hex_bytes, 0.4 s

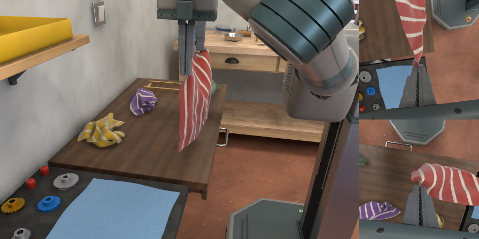R 68 210 950, -1 100 0, -21 0 -98, 2. L 17 209 691, -1 100 0, 98 1 -21, 2. Base. Camera 1333, 0 45 89, 100 -1 0

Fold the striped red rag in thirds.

A04828971800800800FFF7C6A1A96F800800800FFF800800800
